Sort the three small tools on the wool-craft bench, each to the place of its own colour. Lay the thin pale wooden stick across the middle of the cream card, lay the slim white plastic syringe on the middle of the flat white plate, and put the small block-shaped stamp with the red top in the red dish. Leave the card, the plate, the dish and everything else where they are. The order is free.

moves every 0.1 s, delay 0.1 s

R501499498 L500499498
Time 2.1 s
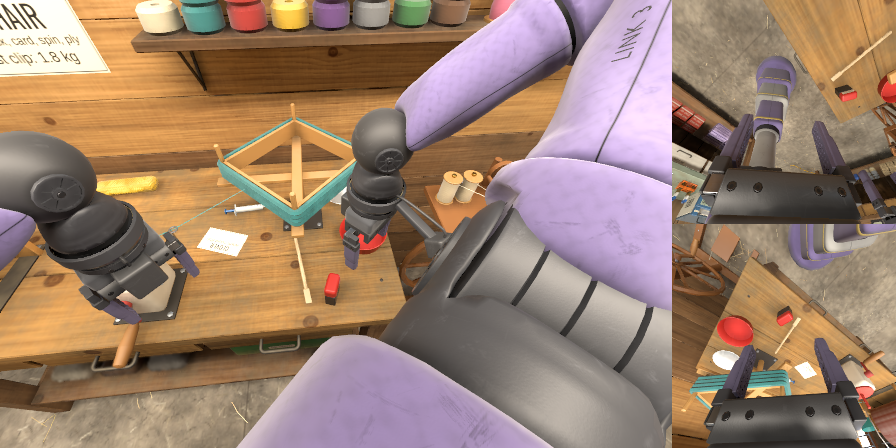C551 R510586308500600500437500423068e553503304 L445579286500600500563500577068e423538234 E449551

R501501498 L500501498
R500505498e501510502 L501505498e502510502
R500510498e502517502 L501510498e502518502
R500515498e502521501 L500515498e502523502
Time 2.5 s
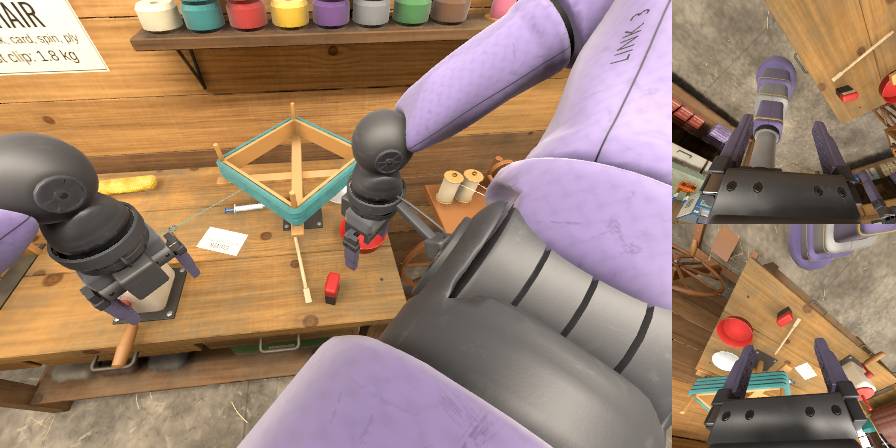C551 R510587308500600500437500423068e554504304 L445579286500600500563500577068e423539234 E449551

R500519499e502525502 L500520498e502527502
R501523499e503530504 L500523498e502529502
R501524499e504533505 L500524498e502527501
R500522498e503530504 L501521498e501524502
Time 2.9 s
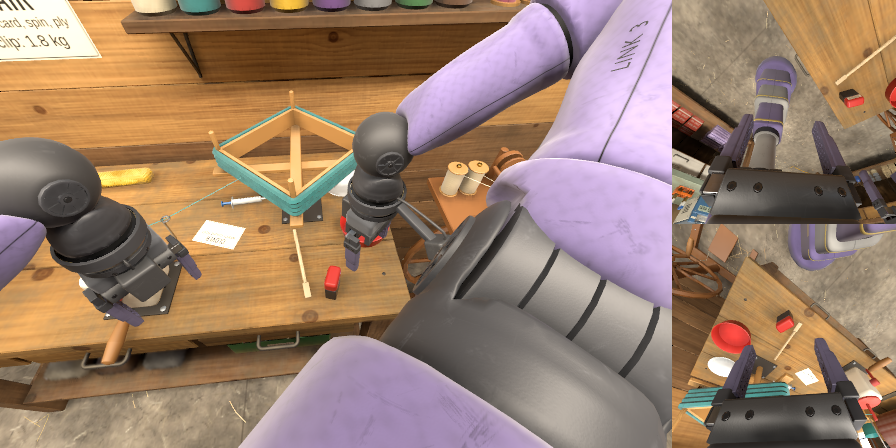C551 R510588308500600500437500423068e555506304 L445580286500600500563500577068e424543234 E449551

R500520498e501526502 L501520498e501523502
R500519498e500524502 L500519498e501523502
R501518498500500499500e499522502 L500518498e501522502
R501520498e498522502 L500519498e501523502
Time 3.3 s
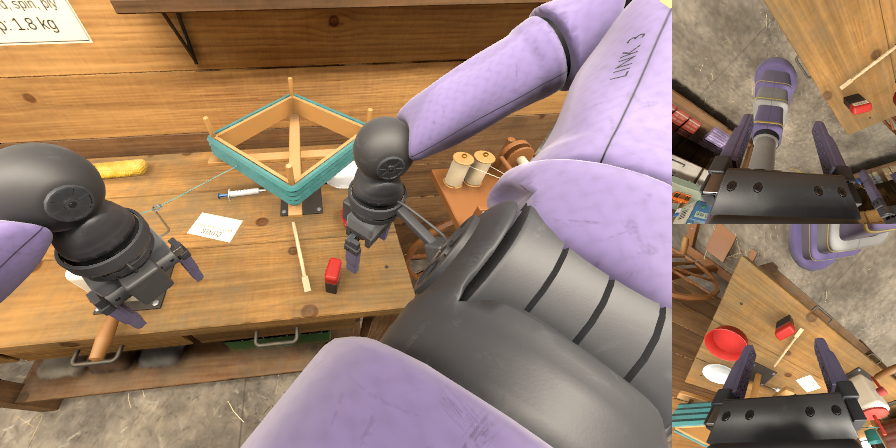C551 R511589308500600499437500423068e557508305 L445581285500600500563500577068e424544234 E449551

R500521499e498523502 L500520498e501524502
R500521499499500500500e498524503 L501521498e501525502
R501520498e498522503 L501519498e501523502
R501518498500500499500e498520502 L500517498e501520502
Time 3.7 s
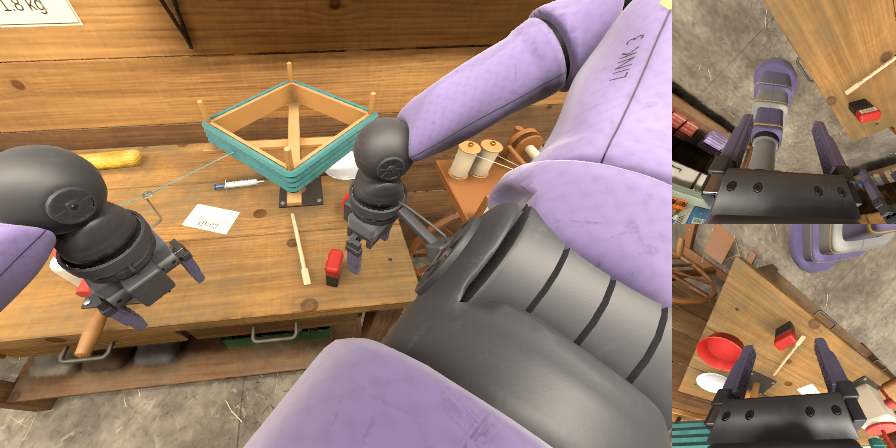C551 R511589308501600499437500423068e557509305 L446581285500600500563500577068e425546234 E449551

R500518498500500499500e498521502 L500518498e500521502
R500520498e498522502 L500519498e501523503
R500520499e498522502 L500519498e501523503
R500520499500500499500e498522503 L501519498e501523503
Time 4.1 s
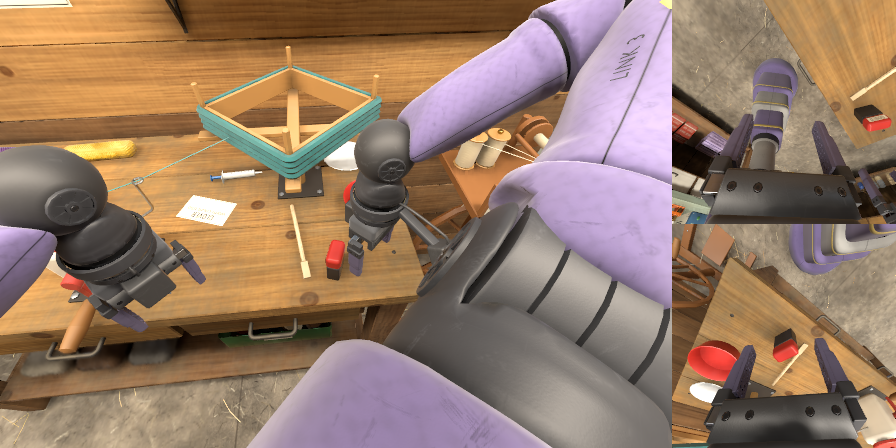C551 R512589307502600498437500423068e557508305 L447581284500600500563500577068e425546234 E449551

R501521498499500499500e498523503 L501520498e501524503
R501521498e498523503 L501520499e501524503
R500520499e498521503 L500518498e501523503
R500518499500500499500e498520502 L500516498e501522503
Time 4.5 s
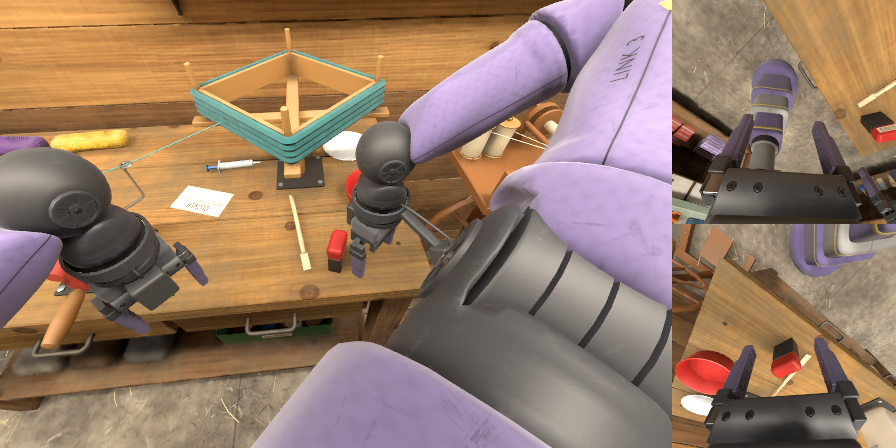C551 R513590306503600497437500423068e557509305 L448581284500600500563500577068e426549234 E449551

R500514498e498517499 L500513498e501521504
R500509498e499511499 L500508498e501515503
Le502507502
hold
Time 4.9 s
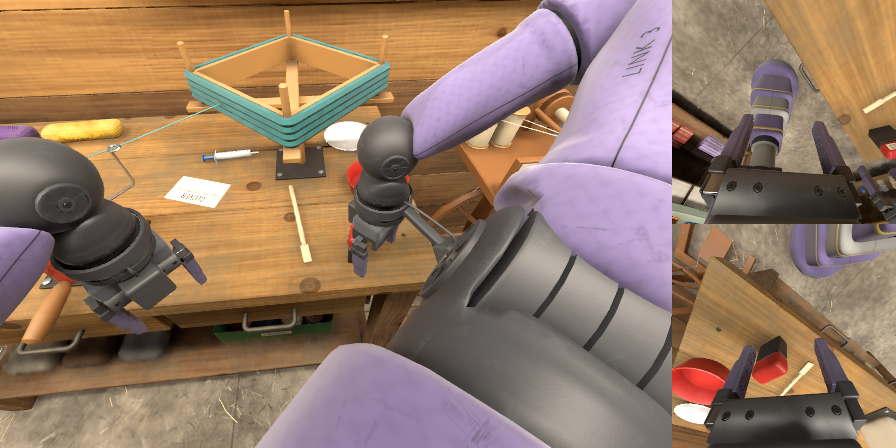C551 R513588306504600497437500423068e557507303 L448578283500600500563500577068e427549234 E449551

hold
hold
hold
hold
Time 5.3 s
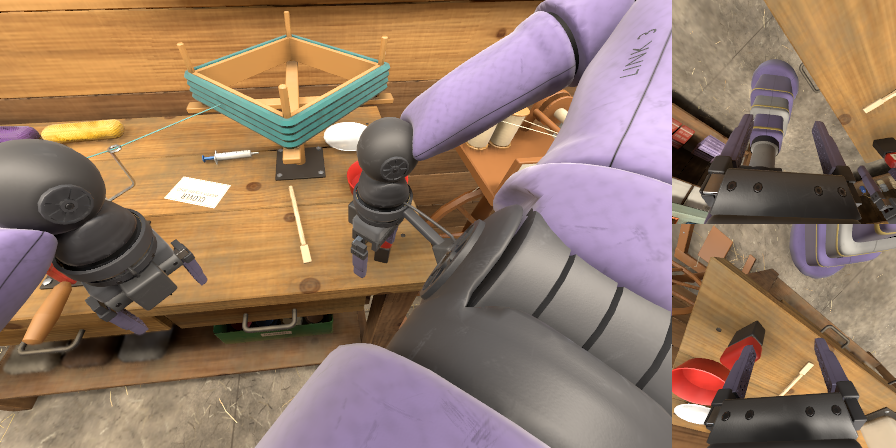C551 R513588306504600497437500423068e557508304 L448578283500600500563500577068e427550234 E449551

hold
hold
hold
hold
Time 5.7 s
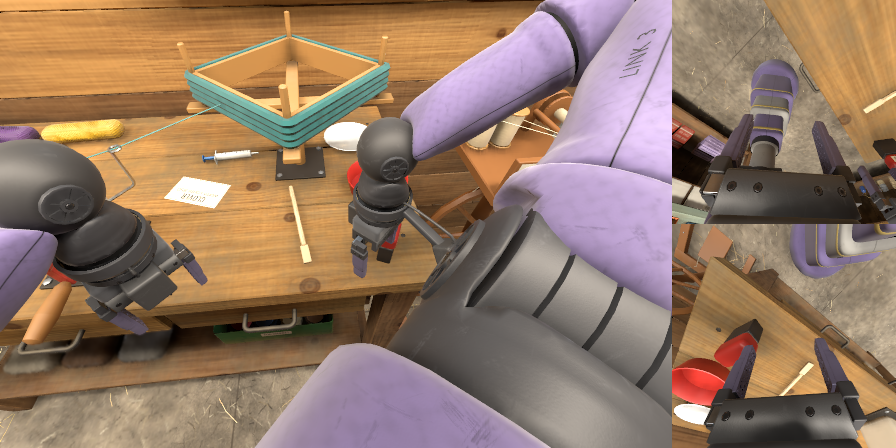C551 R513588306504600497437500423068e557508304 L448578283500600500563500577068e427550234 E449551

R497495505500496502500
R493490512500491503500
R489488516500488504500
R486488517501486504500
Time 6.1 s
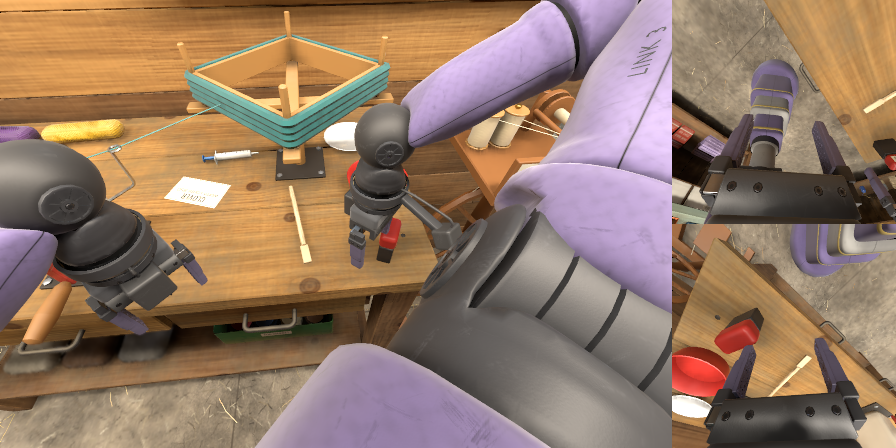C551 R511586310501600497444498417068e557507303 L448579283500600500563500577068e427550234 E449551

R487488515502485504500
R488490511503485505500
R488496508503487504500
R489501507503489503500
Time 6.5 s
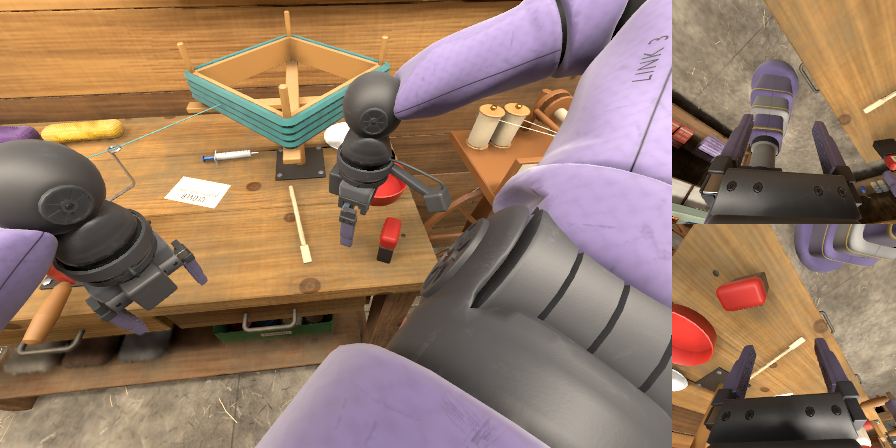C551 R506581316496600499462497408068e557510304 L448579283500600500563500577068e427550234 E449551

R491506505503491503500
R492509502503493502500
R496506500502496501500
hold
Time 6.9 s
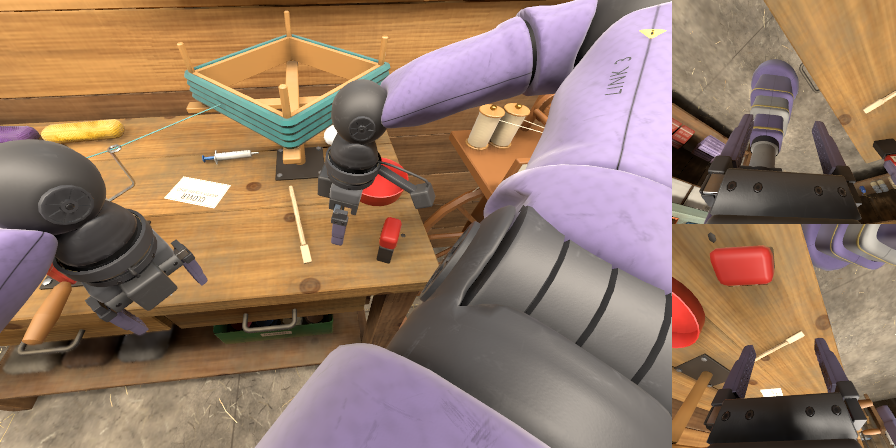C551 R501584319492600502476500403068e556516308 L448579283500600500563500577068e427550234 E449551

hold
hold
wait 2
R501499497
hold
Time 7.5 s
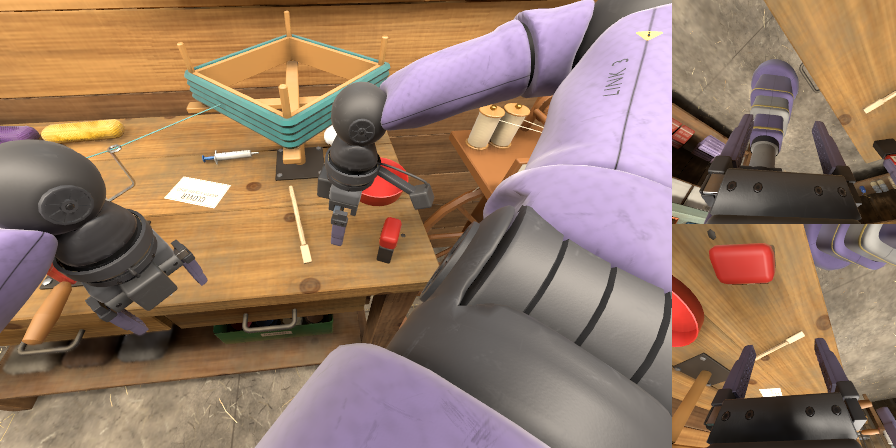C551 R501584319491600502477500403068e556516308 L448579283500600500563500577068e427550234 E449551

hold
R501499498
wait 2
R512493499500501498500
R523487499499503497500
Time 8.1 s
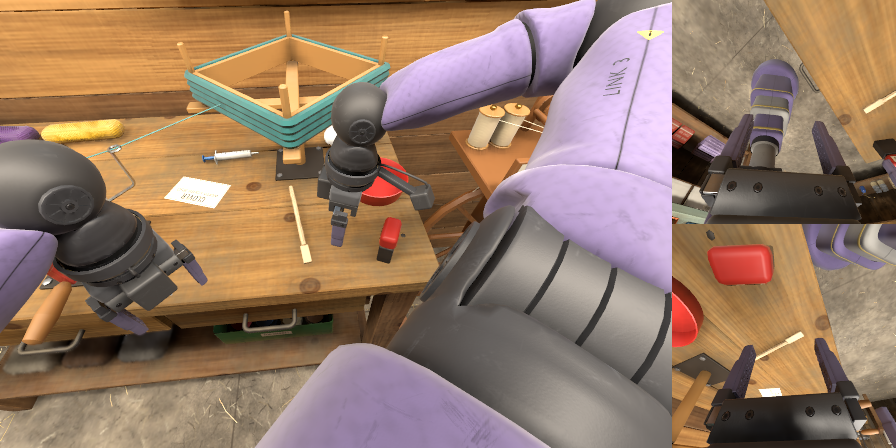C551 R501584318492600502476500403068e556516308 L448579283500600500563500577068e427550234 E449551

R530487499499504497500
R534491499499504496500
R533497500499504496500
R528503501499503497500
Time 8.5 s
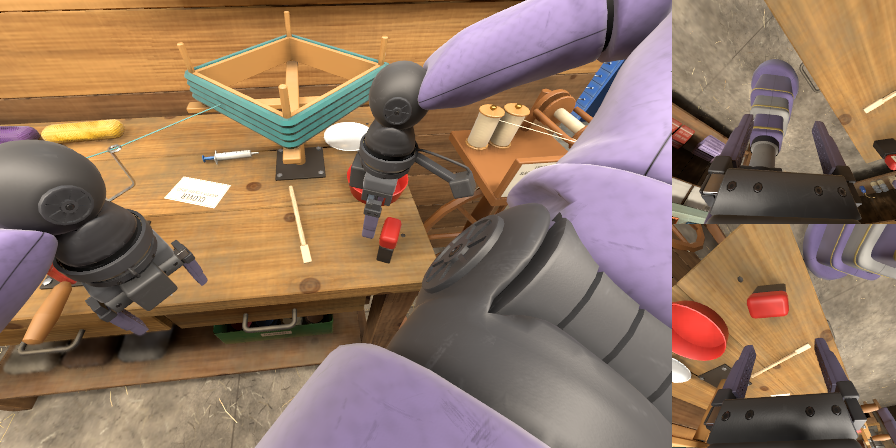C551 R514580319497600501471500404068e560505299 L448579283500600500563500577068e427550234 E449551

R520509501499502498500
R513513499
R507508499
R503502498500500499500
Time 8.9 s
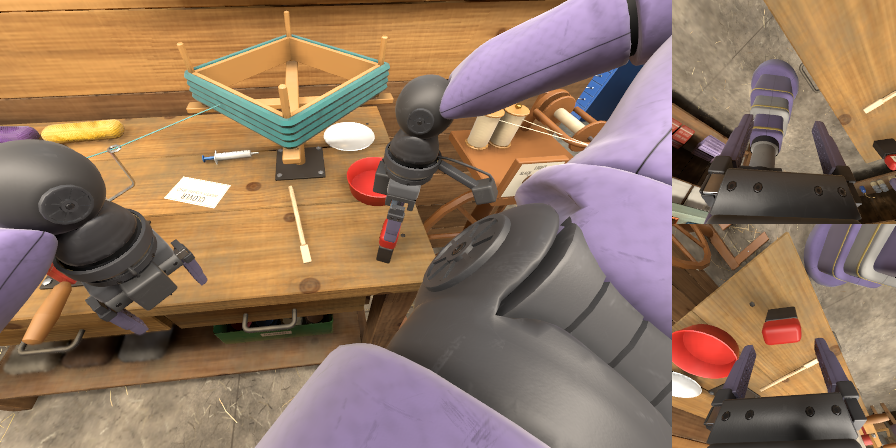C551 R522584319499600500468499405068e562503296 L448579283500600500563500577068e427550234 E449551

R501499498
hold
hold
hold
R499509499
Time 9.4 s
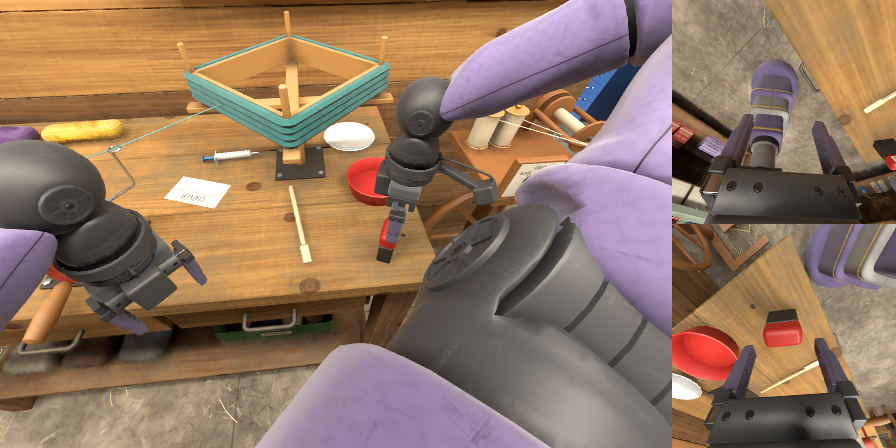C551 R522584319500600499468499405068e562503296 L448579283500600500563500577068e427550234 E449551

R499519499
R499523499
R500524499
R500520498
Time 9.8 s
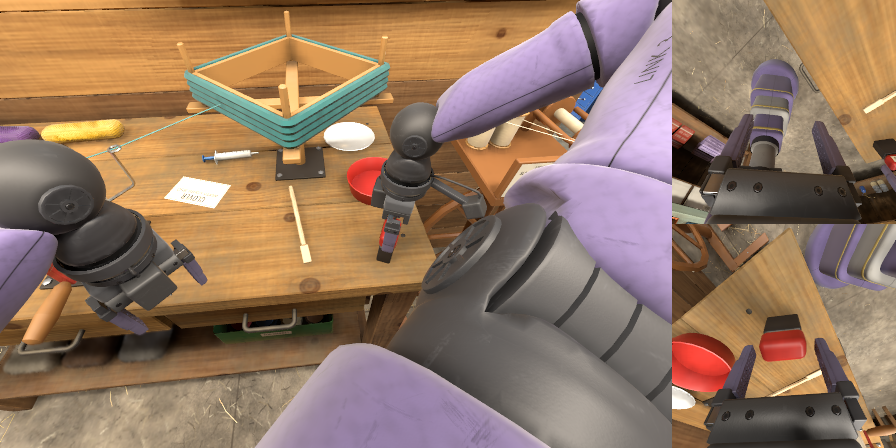C551 R522593320500600499468499405068e561507300 L448579283500600500563500577068e427550234 E449551

R500515498
R500509498
R501504498
R501501499
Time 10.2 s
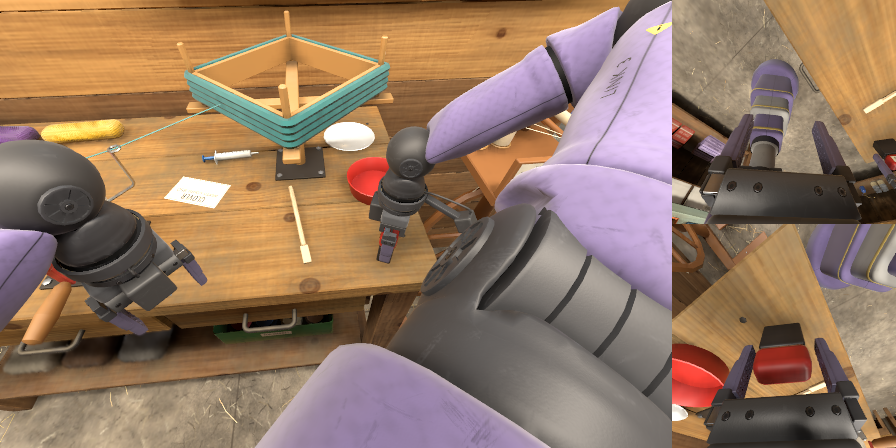C551 R522599320500600499468499405068e560513304 L448579283500600500563500577068e427550234 E449551

hold
R500499498
R500499498501501500460
R500499498501501500460
R500499498500500500460
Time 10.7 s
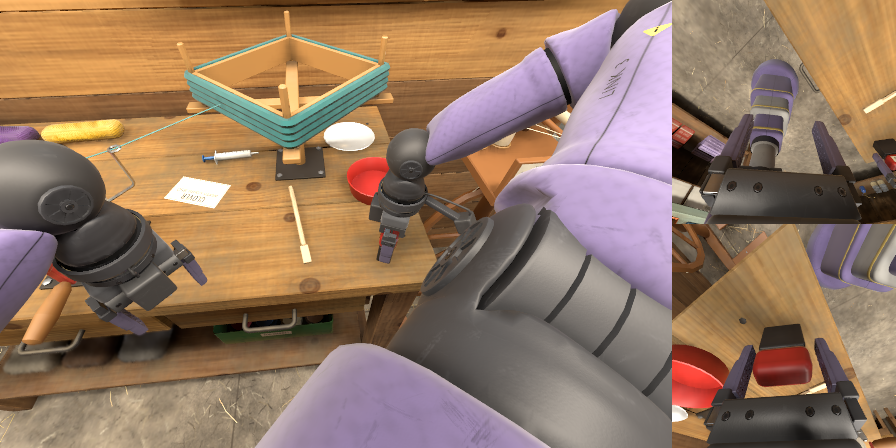C551 R522599320500600499468499405068e560513304 L448579283500600500563500577068e427550234 E449551

R500499499500499500460
R501500499500500500490
R501499498500500500490
R500499498500500500490
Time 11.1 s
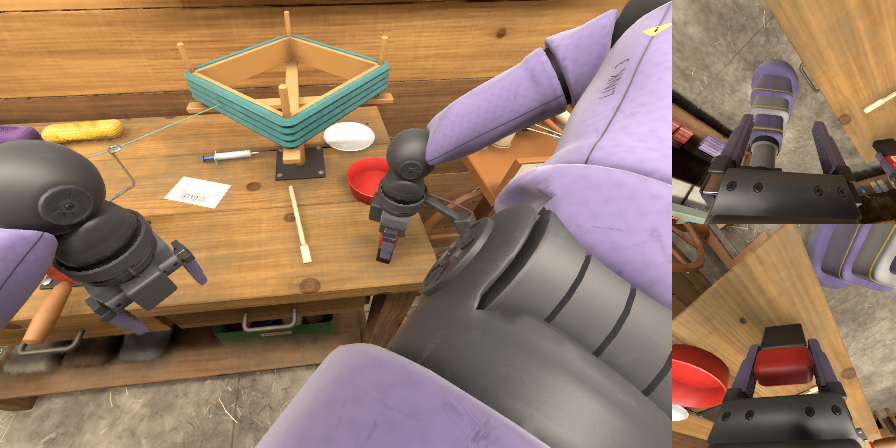C551 R522599320500600500468500405053e560513304 L448579283500600500563500577068e427550234 E449551

hold
hold
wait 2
R500489501
R499479506500499500500
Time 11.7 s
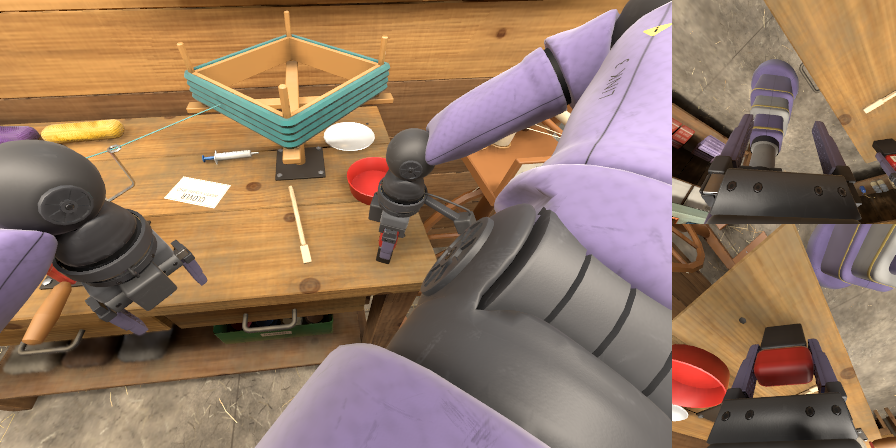C551 R522599320500600500468500405053e560513304 L448579283500600500563500577068e427550234 E449551

R494479520499497499500
R489482535498496499500
R489484542498496500500
R493484544499496501500
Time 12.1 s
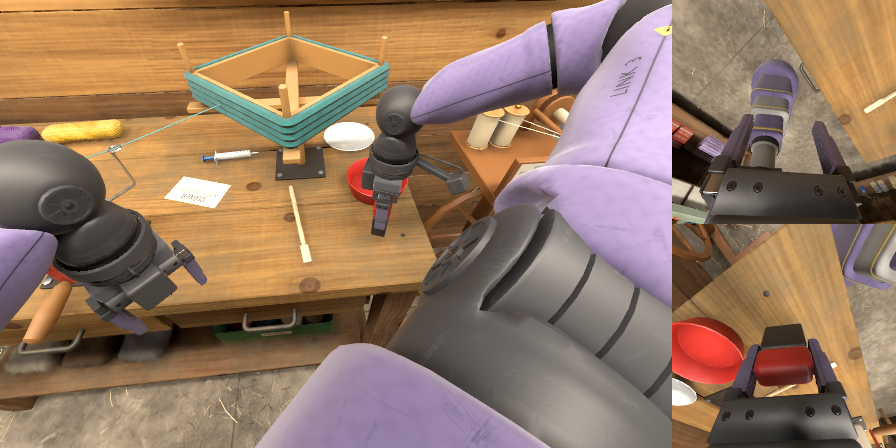C551 R519590332501600497472497404053e560514305 L448579283500600500563500577068e427550234 E449551

R499485543501495501500
R504485541502495501500
R509489537503496500500
R513496533503497500500
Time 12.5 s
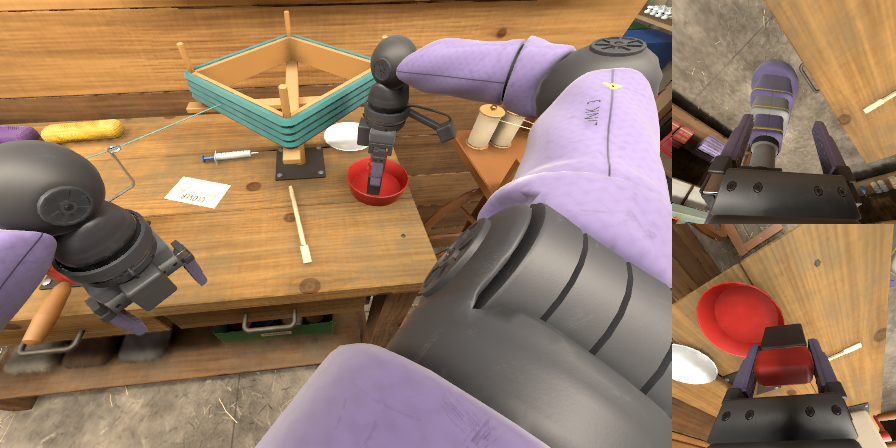C551 R518583351499600497479497402053e557528310 L448579282500600500563500577068e427550234 E449551

R511506529502497499500
R506515524502497499500
R502524513
R501529502
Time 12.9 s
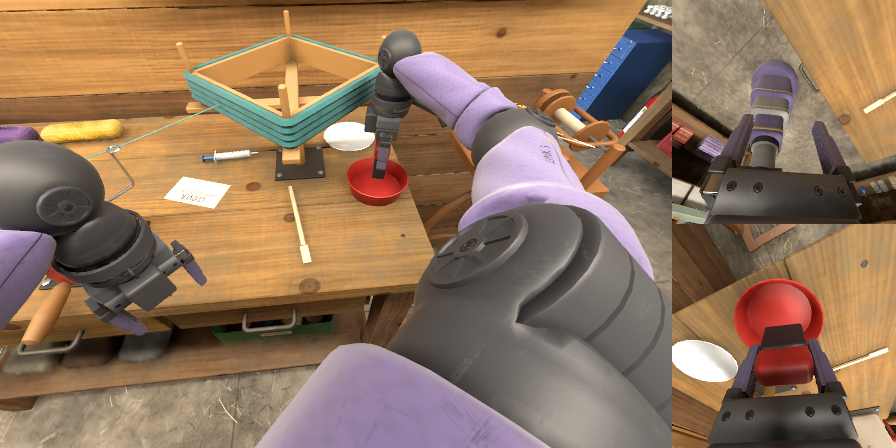C551 R522587363498600498484498401053e549545313 L448579282500600500563500577068e427550234 E449551

R501525498
R501516497501500499500
R501509497
R501504497
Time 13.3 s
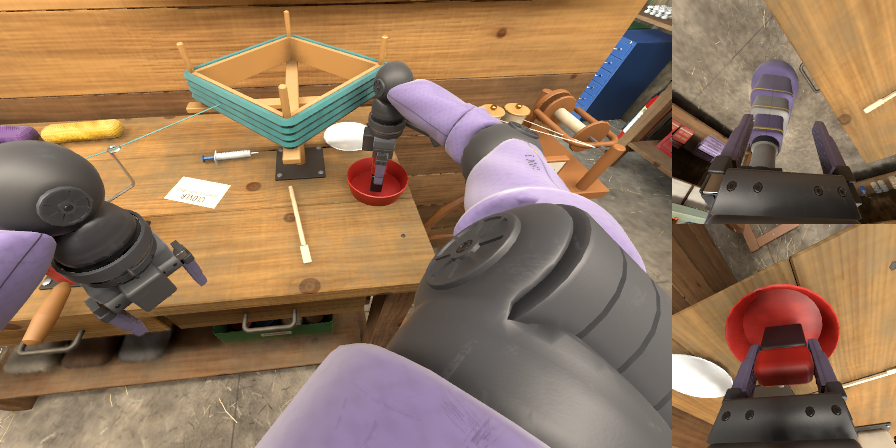C551 R522597364500600499484499401053e547549313 L448579282500600500563500577068e427550234 E449551

hold
hold
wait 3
R500498496
hold
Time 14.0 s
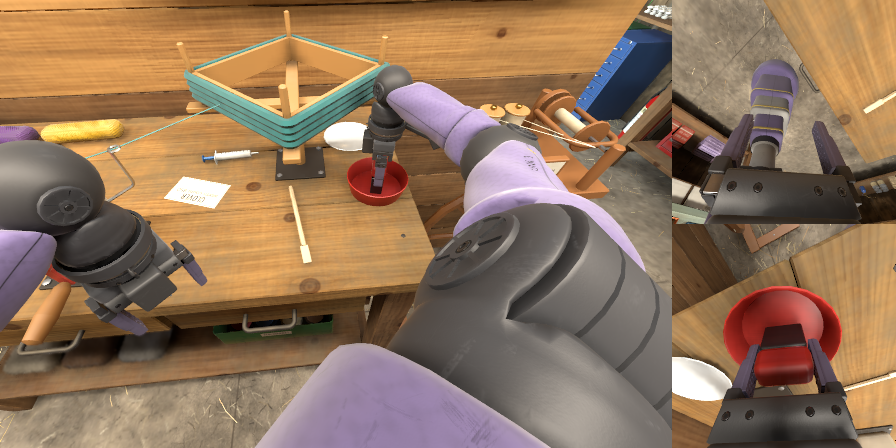C551 R522598364500600499484499401053e547550313 L448579282500600500563500577068e427550234 E449551

hold
hold
R501499497500500500515
hold
hold
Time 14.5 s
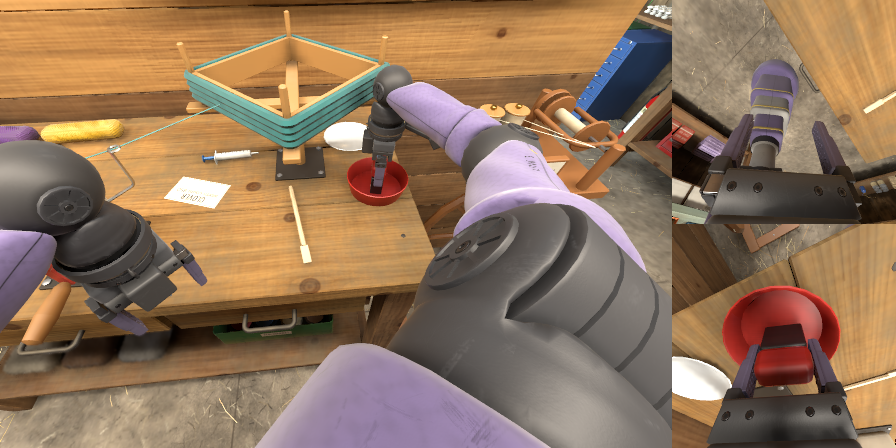C551 R522598364500600499484499401060e547549313 L448579282500600500563500577068e427550234 E449551

hold
R501494497
R501485497
R501476497
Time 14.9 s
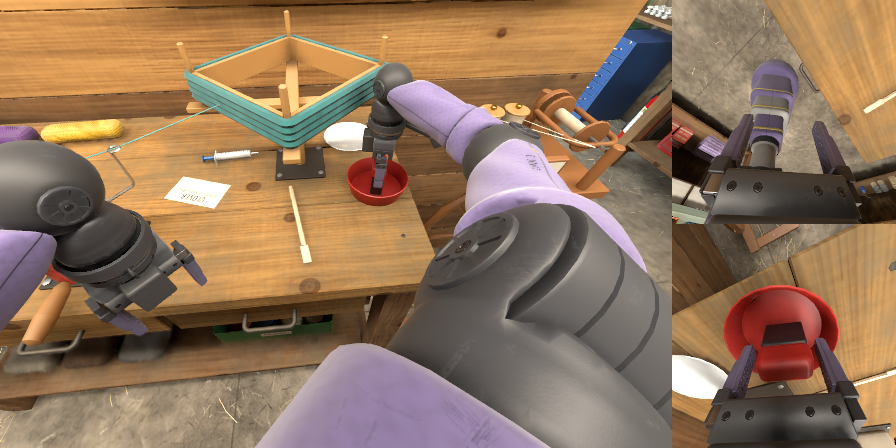C551 R522596364500600499484499401068e547549313 L448579282500600500563500577068e427550234 E449551

R501472497
R502469498501500499500
R504466498502499498500
R513468500504498496500
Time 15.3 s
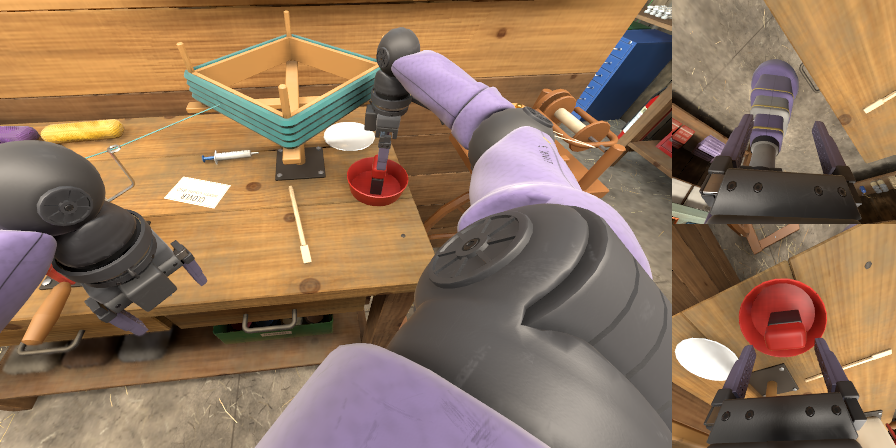C551 R522585364501600500484500401068e548545314 L448579282500600500563500577068e427550234 E449551

R525475504507496493500
R531484506509495491500
R531494507509495491500
R526499507508495491500
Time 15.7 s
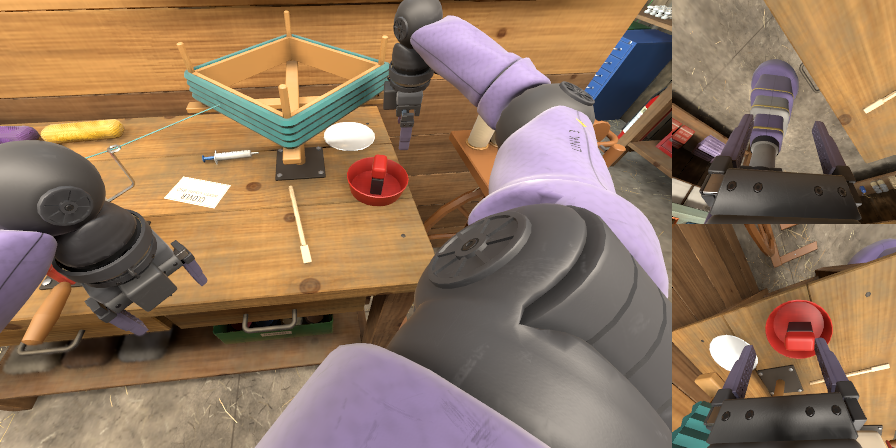C551 R532574367511599512491513401068e553538313 L448579282500600500563500577068e427550234 E449551

R521502506507496492500
R515502503505497495500
R508500499503499498500
hold
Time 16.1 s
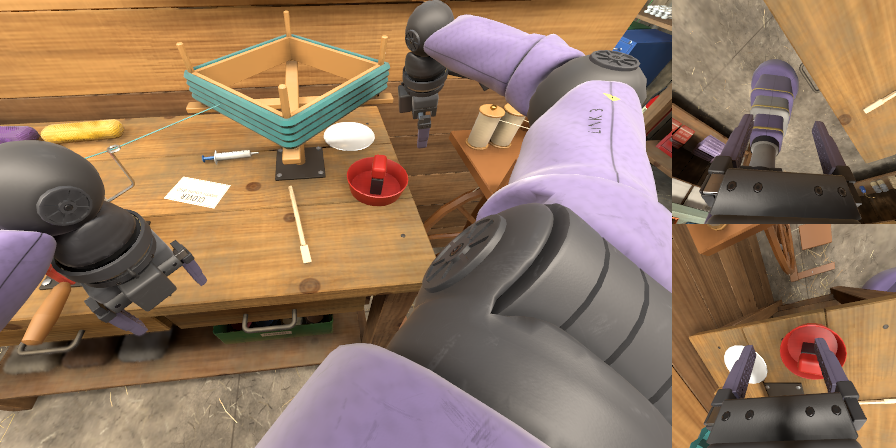C551 R540575371520596521498522402068e557531310 L448579282500600500563500577068e427550234 E449551

hold
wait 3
R501500496
R501501496
hold
